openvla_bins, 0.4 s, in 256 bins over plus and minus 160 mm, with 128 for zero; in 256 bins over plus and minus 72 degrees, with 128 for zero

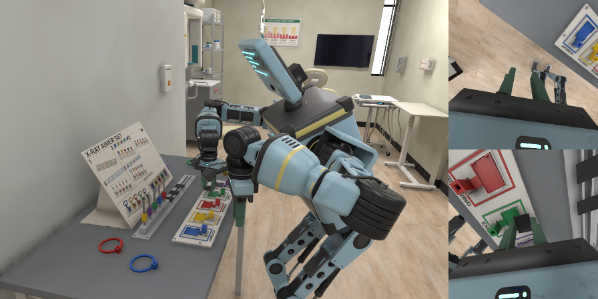R -65 151 1249, -3 94 33, -92 -15 35, 30. L 37 178 793, -3 94 33, -12 -33 94, 32. Base. Camera 605, 3 -94 -33

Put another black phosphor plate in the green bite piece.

140 137 121 129 115 123 58 128 128 128 128 128 128 75 128 128 128
